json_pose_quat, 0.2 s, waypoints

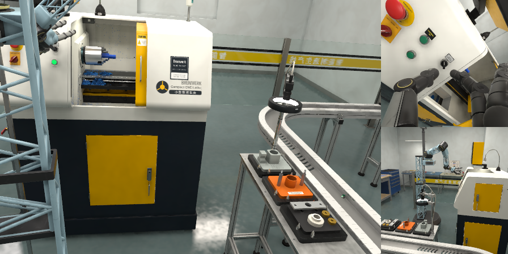R 646 -108 483, 91 -13 -39, 18 -73 66, 25, tips 0 -25 176, 30 122 159, 0 23 178, -30 122 159. Base. Camera -992 -275 799, 86 -31 -42, -30 -95 9
{"arm": {"position": [0.646, -0.108, 0.483], "rotation": [0.248, 0.790, 0.267, 0.493], "gripper": 0.025, "thumb": [0.000, -0.025, 0.176], "index": [0.030, 0.122, 0.159], "middle": [0.000, 0.023, 0.178], "ring": [-0.030, 0.122, 0.159]}, "base": [0.000, 0.000, 0.000]}

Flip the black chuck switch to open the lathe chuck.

{"arm": {"position": [0.647, -0.111, 0.484], "rotation": [0.258, 0.788, 0.256, 0.497], "gripper": 0.026, "index": [0.030, 0.126, 0.155], "middle": [0.000, 0.023, 0.177], "ring": [-0.030, 0.126, 0.155]}}
